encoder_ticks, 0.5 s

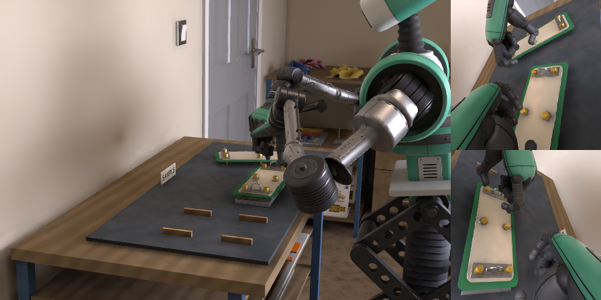R joints 44 53 -35 123 74 -75 -10, 435 -124 101, 0 0 -100, 49 87 0, 31, tips 15 15 108, 16 79 109, 6 44 74, -10 40 65, -21 39 59. L joints 50 44 -51 135 52 -79 22, 381 30 96, 1 0 -100, -64 77 -1, 31, tips 15 -15 108, 16 -79 109, 6 -44 74, -10 -41 65, -22 -39 58. Torso joints 230. Base. Camera -4 1742 600, 28 -92 -26, -96 -29 1
2546,2655,1655,3452,2894,1200,1936,31,15,15,108,16,79,109,6,44,74,-10,40,65,-21,39,59,2617,2548,1472,3585,2638,1148,2303,31,15,-15,108,16,-79,109,6,-44,74,-10,-41,65,-22,-39,58,230,0,0,2048

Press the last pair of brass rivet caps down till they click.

2488,2810,1783,3509,2931,1223,2087,32,15,15,108,15,79,109,6,44,74,-10,40,65,-21,39,60,2542,2806,1658,3630,2875,1254,2172,31,15,-15,108,15,-79,109,6,-44,74,-10,-41,67,-21,-39,60,230,0,0,2048
